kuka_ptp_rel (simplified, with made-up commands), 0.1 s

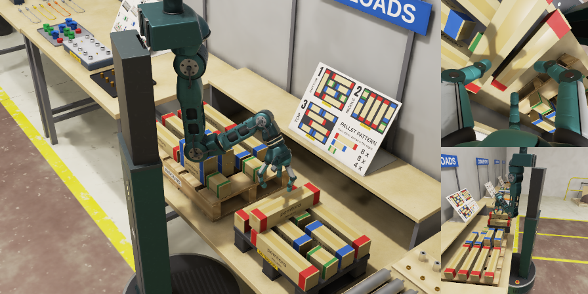R joints 23 -4 130 -25 -91 -149, 337 -165 265, 0 -2 -100, -46 89 -2, 83, tips 0 -54 153, 41 24 152, -41 24 152. Torso joints 720. Base. Camera -377 -1626 1520, 27 78 -56, 94 -33 -1

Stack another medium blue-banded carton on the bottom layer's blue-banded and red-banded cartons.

PTP_REL {A1 -4.15, A2 -1.86, A3 2.31, A4 -0.06, A5 -0.59, A6 -0.18}
GRIP(83.1)
SET_middle({middle_x -0.9, middle_y 0.3, middle_z 0.8})
